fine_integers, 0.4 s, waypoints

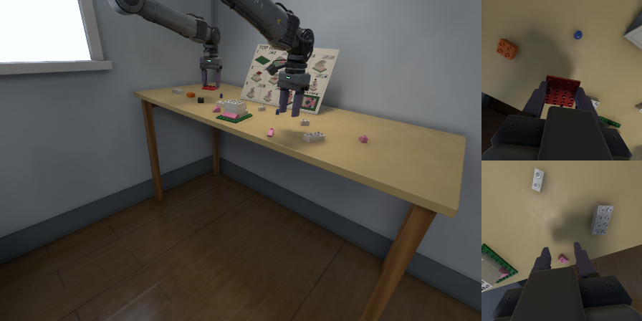R 207 -273 818, -1 0 -100, -19 -98 0, 46. L 293 219 823, 0 1 -100, 44 -90 -1, 56. Base. Camera -490 -669 1026, 67 58 -46, 67 -74 5
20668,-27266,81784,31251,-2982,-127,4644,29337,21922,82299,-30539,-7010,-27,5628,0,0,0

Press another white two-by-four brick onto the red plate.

21634,-36403,79501,30860,-5869,-67,4644,24996,10804,83554,-31026,-5268,24,4634,10,-14,-2
